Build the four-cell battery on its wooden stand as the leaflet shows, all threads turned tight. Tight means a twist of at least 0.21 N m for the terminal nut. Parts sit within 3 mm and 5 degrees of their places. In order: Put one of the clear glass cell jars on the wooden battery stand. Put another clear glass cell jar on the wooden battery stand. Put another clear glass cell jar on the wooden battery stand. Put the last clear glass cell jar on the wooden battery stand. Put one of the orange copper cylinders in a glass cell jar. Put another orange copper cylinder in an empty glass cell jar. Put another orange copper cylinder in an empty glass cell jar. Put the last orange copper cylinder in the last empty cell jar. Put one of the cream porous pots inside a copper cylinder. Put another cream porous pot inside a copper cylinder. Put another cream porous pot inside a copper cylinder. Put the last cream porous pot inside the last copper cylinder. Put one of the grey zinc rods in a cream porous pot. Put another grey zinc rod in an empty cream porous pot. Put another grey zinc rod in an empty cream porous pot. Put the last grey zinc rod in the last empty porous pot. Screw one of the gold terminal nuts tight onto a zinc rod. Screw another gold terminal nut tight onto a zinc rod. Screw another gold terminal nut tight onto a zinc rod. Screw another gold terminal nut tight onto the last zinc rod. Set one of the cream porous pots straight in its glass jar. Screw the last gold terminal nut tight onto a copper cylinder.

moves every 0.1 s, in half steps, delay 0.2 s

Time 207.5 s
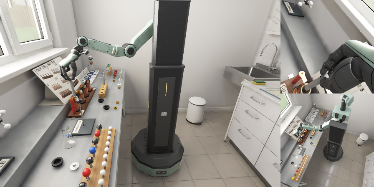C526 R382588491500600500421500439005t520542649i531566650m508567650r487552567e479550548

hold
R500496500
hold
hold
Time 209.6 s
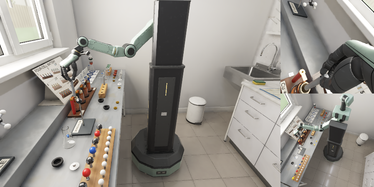C526 R382589492498600501425499434005t520542649i531566650m508567650r487552567e479551549

R503524500
R501534499
R501550501
R501560501
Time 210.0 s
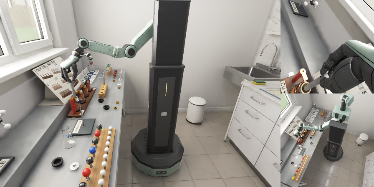C526 R382593491497600501425498434005t520542649i531566650m508567650r487552567e480552550

R500562500499500501500
R500556500
R503544500
R503530500
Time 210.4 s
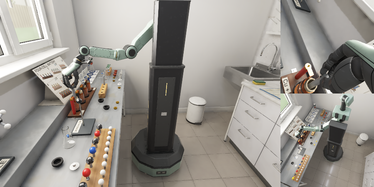C526 R382607491497600500425498433005t520542649i531566650m508567650r487552567e482554550

R500522500
R500520500
R501516501
R501510501
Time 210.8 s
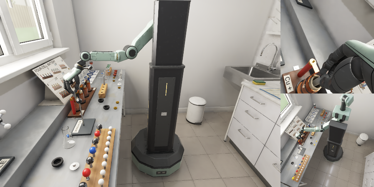C526 R382614491497600500425498433005t520542649i531566650m508567650r487552567e482554550

R500506500
R500500500
Rt499515495i499495498
hold
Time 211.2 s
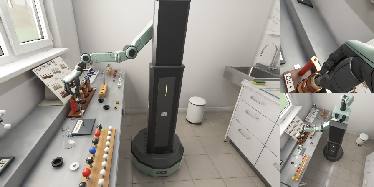C526 R382616491497600500425498434005t520542649i531566650m508567650r487552567e482554550

R500500500t499512496i499496498m500494497
Rt500504499i499499500m500498499
R500502500500502500500t500499500i499500500m499500500
Ri500501500m499500500
Rt500499500m500501500
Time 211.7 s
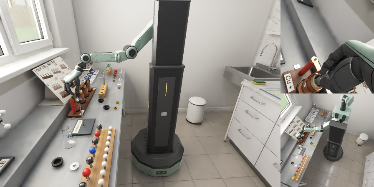C526 R382616491497600500425498434006t520542649i531567650m508568651r487552567e482554550

Rt500499500i500501500
Rt500497500i500503500m501503500
Rt500494500i500508500m500509500r500499503
Ri500507500m500508499r500499506
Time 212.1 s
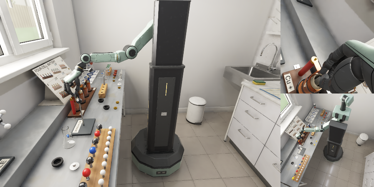C526 R382617491497600500425498434010t520540649i531569650m508569651r487552567e482554550

Rt500498500i500504500m500504499r500499506
R501496501t500501500r500499507
R501488504r500499506
R501476510r500498505
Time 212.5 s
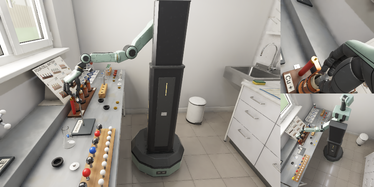C526 R382617491497600500425498434022t520535649i531576650m508576650r487550573e482554550

R507460524
R511452542t500498500i500503500m500502500
R518462569500502500500t500497500m500503500
R525482591i500503500
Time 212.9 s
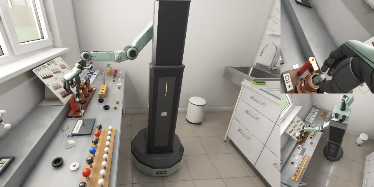C526 R383610495497600500425497434021t520536649i531576650m508576650r487548579e484558554

R527496603500502497500
R527502606500502497500
R527506606501502499500
R528508605500504497500
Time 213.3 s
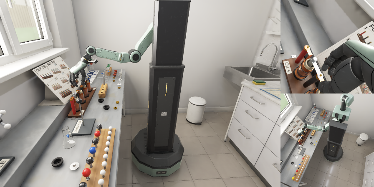C526 R388606515496600500424497435027t520533649i531579650m508579650r487548580e492567565

R528506605
R528506605501502496500
R528506608
R527506606501502499500
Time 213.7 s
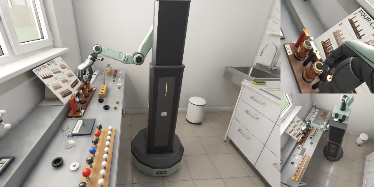C526 R394607538497600499422497437027t520533649i531579650m508579650r487548580e499573575

R528506605501504499500
R528506605
R528506605500502497500
R527506606500504497500
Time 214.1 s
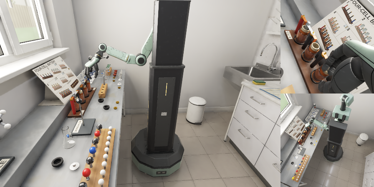C526 R401608561498600500421498439027t520533649i531579650m508579650r487548580e506576583

R528506605
R527506600501502499500
R525504591
R521504575501502499500
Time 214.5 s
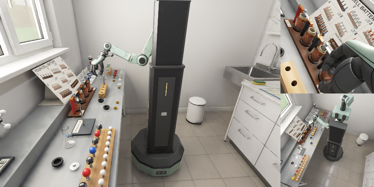C526 R407610584499600500420499440027t520533649i531579650m508579650r487548580e510578591

R514502551
R507502530
R501500513
R500500503
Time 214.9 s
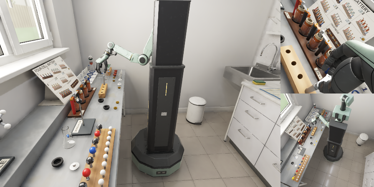C526 R411610599499600500419499441027t520533649i531579650m508579650r487548580e511578595

hold
hold
R500506500
R501514501501502499500
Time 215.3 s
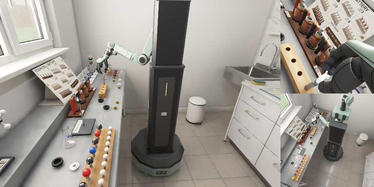C526 R411610600499600500419500441027t520533649i531579650m508579650r487548580e511578595

R503524500
R503532500
R503536500499502499500
R503534500t500503500i500499500m500499500
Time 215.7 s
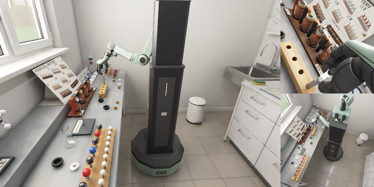C526 R411615600500600501419501442027t520533649i531579650m508579650r487548580e512578594

R500524500500500500500t500506500i500496500m500495500
R500516500
Rt500505500i500496500m500495500
Rt500505500i500496500m500495500
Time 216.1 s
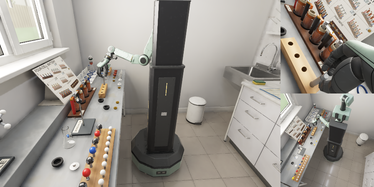C526 R411621600501600500418501442019t520538649i531576650m508575650r487548580e513579594

Rt500504500i500496500m500496500
Rt500505500i500495500m500496500
Rt499500500i500495500m500501500
Ri500495500m500501500
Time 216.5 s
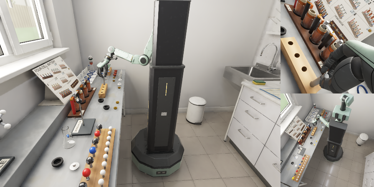C526 R411621600501600500418501442010t520542649i531571650m508571650r487548580e513579594

Rt500499499i500495500
Rt501506499i499499500m500498500
Rt501512497i499498499m500496499r500501497
Rt501514496i499497498m500495498r500500496
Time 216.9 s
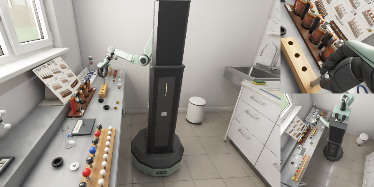C526 R411621600501600500418501442008t519542649i531567650m508571650r487548580e513579594

Rt501511497i499495498
R500498500500508500500t501511497i499494498m500494498r500500497
R500494497500518500500r500500497
R500494497500536500500r500500497
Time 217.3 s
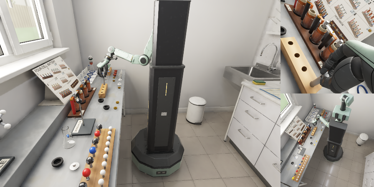C526 R411621600501600500417501444006t520544649i531568650m508571650r487548575e513579594

R499496499501552501500t501512496m499493497r500501497
R501496499501560501500t501514495i498494497m499492496r500501497
R501496499500564500500t501515495r500501497
R500498500500564500500r500501497
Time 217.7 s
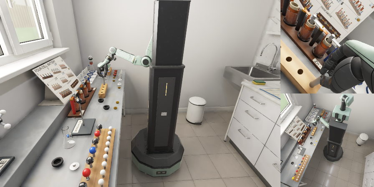C526 R411621600501600500403501477005t520545649i531567650m508570650r487549571e520582589

R499498499501564501500
R500498497501562501500r500501498
R499498499501562501500
R500498500501564499500
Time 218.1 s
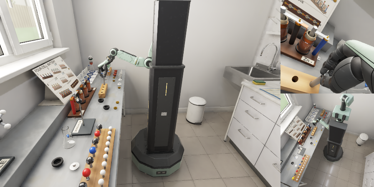C526 R411621600501600499403501525004t520545648i531567649m508570650r487550568e524583585

R499498499501564499500
R499498499500562500500
R499498499500556500500
R500500500501540499500
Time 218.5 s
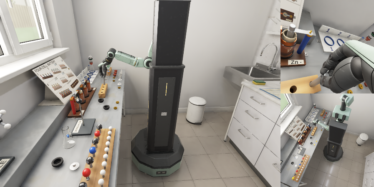C526 R411621599500600499426501568004t520545648i531567649m508570650r487551567e521582582

R500500500503524500500
hold
R500498500500502500500
hold
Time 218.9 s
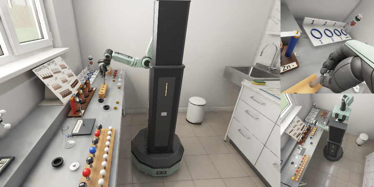C526 R411621599500600500442500582004t520545648i531567649m508570650r487551567e517581580

hold
R501500499t500510497i499496499m500494498r500501500
R501500499500502500500t500503499i500499499m500498499r500501500
Rt500499500i500501500m500501500r500499500
Rr500499500
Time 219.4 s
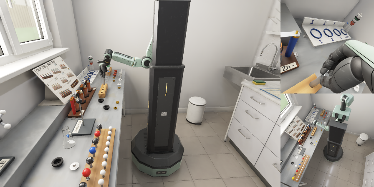C526 R411621599500600500443500582005t520545649i531568649m508571650r487552567e517581580

Rt500499500i500501500m500501500
Ri500501500m500501500
Rt500497500i500503500m500503500
Rt500493500i500507500m500506500r500499504
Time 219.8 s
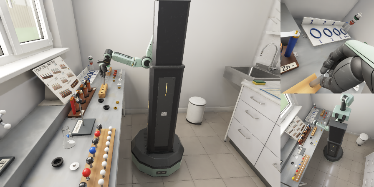C526 R411621599500600500443500582009t520543649i531569649m508572650r487551567e517581580

Rr500499506
R500502500i500503501r500499506
Rt500499500m501501500r500499507
Rr500499506
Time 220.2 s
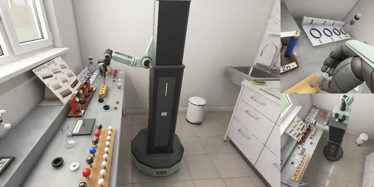C526 R411621599500600500443500582021t520536649i531576650m507578650r487549573e517581580

hold
Rr500500502
R500494500499498499500
R501484499499492499500m500501501
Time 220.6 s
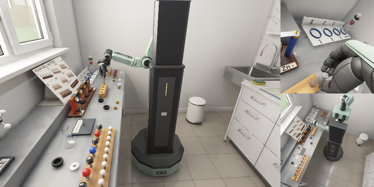C526 R411621599500600500443500582021t520536649i531575650m508577649r487548579e517581580

R501472501500482500500m500500501
R501464501500466500500m500498500
R500466500500452500500t500497500i499504500m500501500
R501474501500444500500
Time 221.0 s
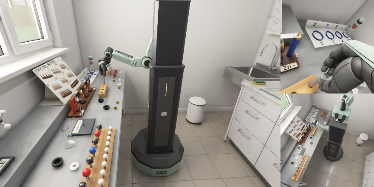C526 R411616599501600499431501573021t520536649i531575650m508578650r487548579e518581581

R501484501499438501500m500502500
R500490500499438501500
R501494501500438500500
R501496501500438500500
